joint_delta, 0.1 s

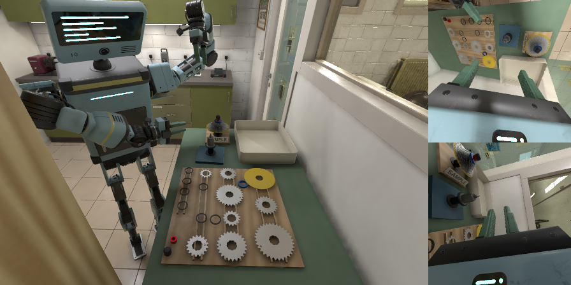R joints 119 -1 -124 112 122 36 70, 299 232 238, -1 100 -8, -1 8 100, 20. L joints 41 108 32 116 -47 115 -97, 196 398 488, 32 -7 -94, -61 75 -27, 84. Torso joints 506. Base. Camera 1051 -97 688, -69 46 -55, 55 84 1

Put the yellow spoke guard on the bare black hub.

R463487505474472527500500 L667488336498479500499485 B500500500
